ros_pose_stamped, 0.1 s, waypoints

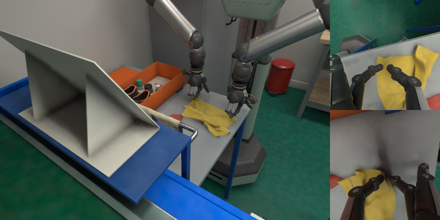R 412 -104 37, 1 0 -100, -99 10 -1, 0, tips 0 -11 143, 23 84 143, 0 7 145, -23 87 141. L 448 121 40, 2 -2 -100, 95 -31 2, 7, tips 0 13 145, 23 -100 131, 0 -12 147, -23 -103 129. Base. Camera 1274 372 711, -62 -49 -61, -59 80 -5
right_pose: {position: {x: 0.4120, y: -0.1041, z: 0.0365}, orientation: {x: -0.670, y: 0.742, z: -0.003, w: 0.001}}
right_gripper: {position: 0.0000}
right_thumb: {thumb_x: 0.0000, thumb_y: -0.0110, thumb_z: 0.1432}
right_index: {index_x: 0.0230, index_y: 0.0836, index_z: 0.1433}
right_middle: {middle_x: 0.0000, middle_y: 0.0068, middle_z: 0.1446}
right_ring: {ring_x: -0.0230, ring_y: 0.0869, ring_z: 0.1414}
left_pose: {position: {x: 0.4478, y: 0.1212, z: 0.0400}, orientation: {x: 0.810, y: 0.586, z: 0.001, w: 0.012}}
left_gripper: {position: 0.0069}
left_thumb: {thumb_x: 0.0000, thumb_y: 0.0130, thumb_z: 0.1449}
left_index: {index_x: 0.0230, index_y: -0.1001, index_z: 0.1314}
left_middle: {middle_x: 0.0000, middle_y: -0.0116, middle_z: 0.1468}
left_ring: {ring_x: -0.0230, ring_y: -0.1026, ring_z: 0.1293}
base: {forward: 0.0000, left: 0.0000, turn_left: 0.000}

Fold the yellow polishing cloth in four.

right_pose: {position: {x: 0.4119, y: -0.1048, z: 0.0356}, orientation: {x: -0.673, y: 0.740, z: -0.002, w: -0.001}}
right_thumb: {thumb_x: 0.0000, thumb_y: -0.0069, thumb_z: 0.1418}
right_index: {index_x: 0.0230, index_y: 0.0890, index_z: 0.1393}
right_middle: {middle_x: 0.0000, middle_y: -0.0008, middle_z: 0.1414}
right_ring: {ring_x: -0.0230, ring_y: 0.0896, ring_z: 0.1392}
left_pose: {position: {x: 0.4466, y: 0.1205, z: 0.0393}, orientation: {x: 0.810, y: 0.586, z: 0.003, w: 0.013}}
left_gripper: {position: 0.0120}
left_thumb: {thumb_x: 0.0000, thumb_y: 0.0165, thumb_z: 0.1449}
left_index: {index_x: 0.0230, index_y: -0.1037, index_z: 0.1279}
left_middle: {middle_x: 0.0000, middle_y: -0.0146, middle_z: 0.1468}
left_ring: {ring_x: -0.0230, ring_y: -0.1029, ring_z: 0.1290}
base: {forward: -0.0004, left: 0.0001, turn_left: 0.001}
